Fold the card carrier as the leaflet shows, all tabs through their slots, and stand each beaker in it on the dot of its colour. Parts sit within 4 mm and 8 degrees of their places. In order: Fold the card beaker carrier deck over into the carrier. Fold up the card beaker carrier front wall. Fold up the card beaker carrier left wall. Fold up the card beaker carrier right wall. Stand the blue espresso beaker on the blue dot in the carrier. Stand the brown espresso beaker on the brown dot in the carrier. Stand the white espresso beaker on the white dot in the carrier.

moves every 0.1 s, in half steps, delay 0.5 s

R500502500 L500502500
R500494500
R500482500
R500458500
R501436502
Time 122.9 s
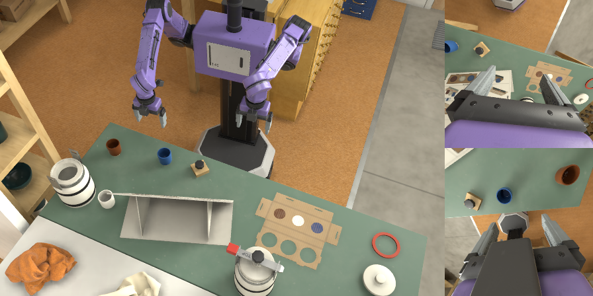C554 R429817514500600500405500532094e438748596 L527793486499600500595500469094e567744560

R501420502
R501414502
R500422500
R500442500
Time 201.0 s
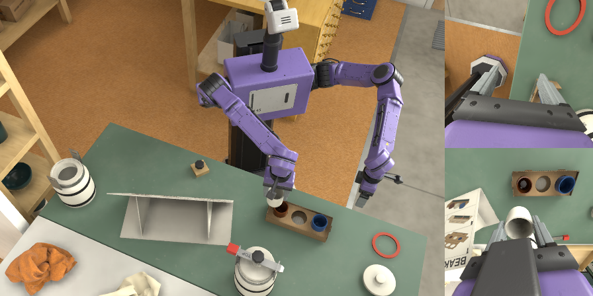C554 R549817429499600500599501489056e495754492 L629840443500600500461500408082e647768523

R548550507499464498500
R524528503499480498500
hold
hold
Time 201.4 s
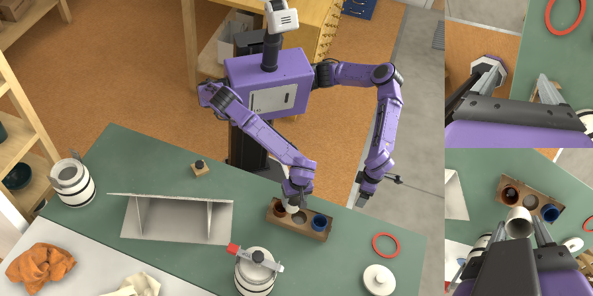C554 R566833431499600500595501531056e504763486 L629840443500600500461500408082e647768523

hold
hold
hold
hold
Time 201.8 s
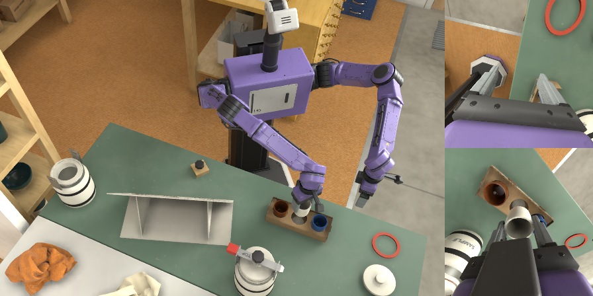C554 R572839432500600500588500547056e508768484 L629840443500600500461500408082e647768523

R500512500
R502524499
R502542499501502502500
R500550497
R499548498
R499540498
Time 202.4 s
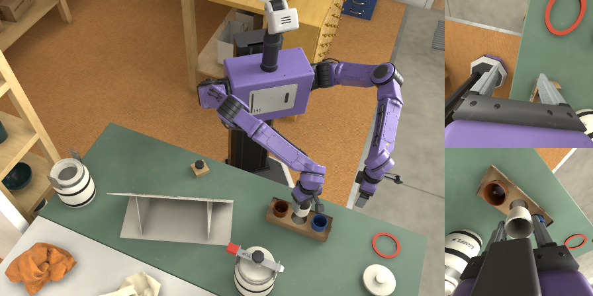C554 R572839432500600500589500546056e508768484 L629840443500600500461500408082e647768523

R498532501
R500530500
R500528500
R501528502
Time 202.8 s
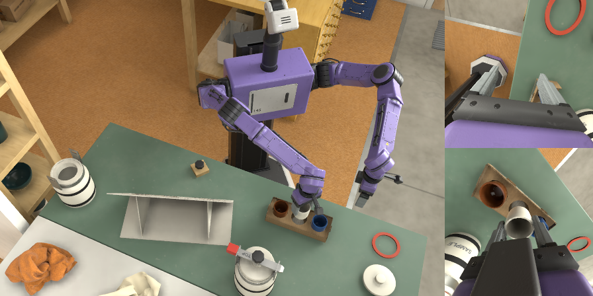C554 R572846431500600500589500546056e509771482 L629840443500600500461500408082e647768523

R500528503
R498526501
R500522500
R500516500
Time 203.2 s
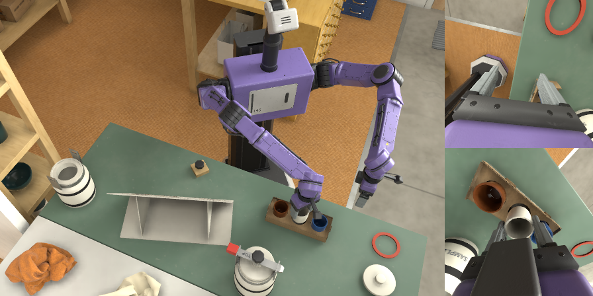C554 R572852431499600500589500546056e510773481 L629840443500600500461500408082e647768523

R500510500
R498506501500500500525
hold
hold
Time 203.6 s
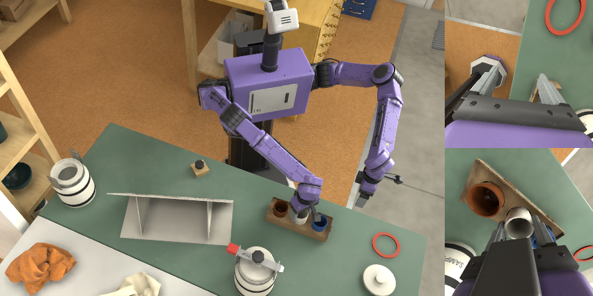C554 R572857431500600500589500546056e511775481 L629840443500600500461500408082e647768523

hold
hold
R500502500
hold
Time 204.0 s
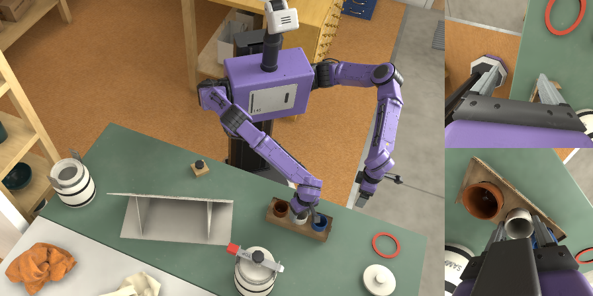C554 R572858432499600500589500546081e511775480 L629840443500600500461500408082e647768523

hold
R500492500
R500478500
R500456503
R498438510
R495424525
R491420542500500500512
R488422557
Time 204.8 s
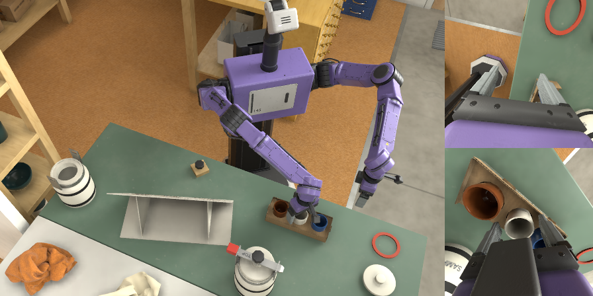C554 R572857431500600500589500546081e510775481 L629840443500600500461500408082e647768523

R486426564
R490442559
R491458542
R495480525
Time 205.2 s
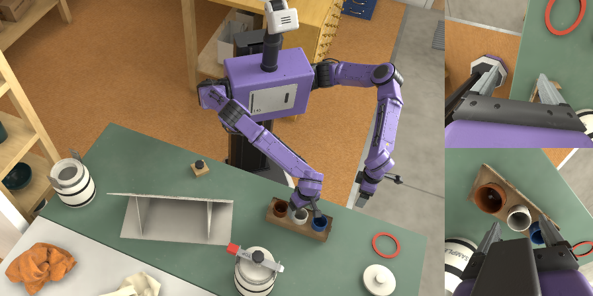C554 R572848433500600500589500546081e509770483 L629840443500600500461500408082e647768523

hold
hold
R500502500
hold
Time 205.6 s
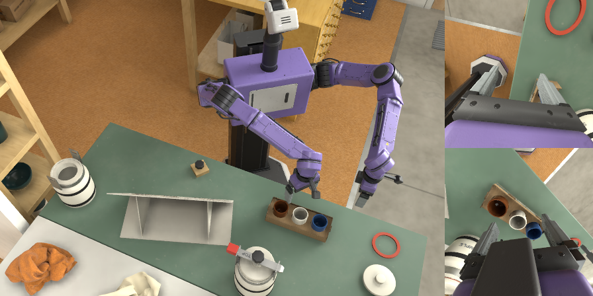C554 R570834444500600499589500546093e502757490 L629840443500600500461500408082e647768523

hold
hold
hold
hold
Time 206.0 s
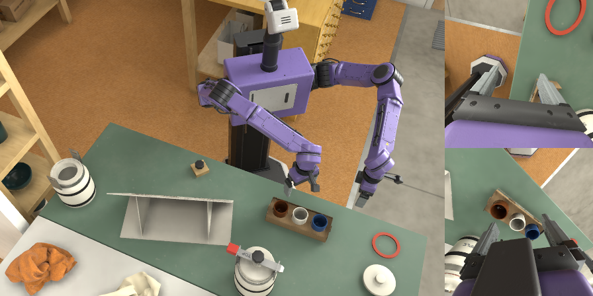C554 R569832446500600500589500546093e502756491 L629840443500600500461500408082e647768523

hold
hold
hold
hold
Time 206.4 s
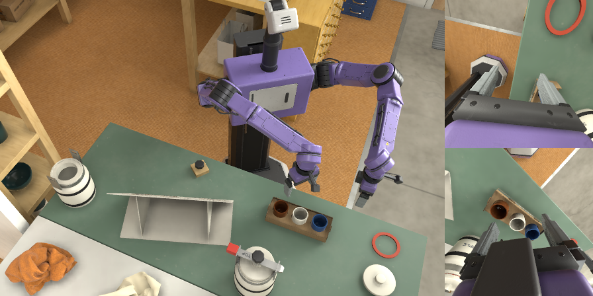C554 R569832446500600500589500546093e502757491 L629840443500600500461500408082e647768523

hold
hold
hold
hold
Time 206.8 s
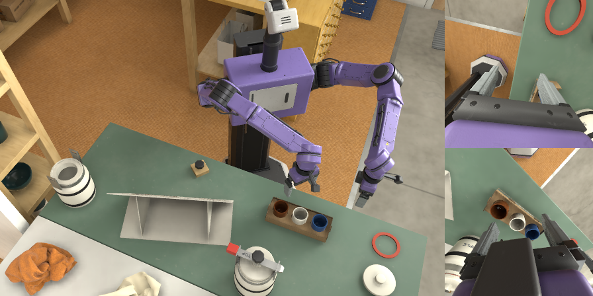C554 R569832446500600500589500546093e502757491 L629840443500600500461500408082e647768523

done
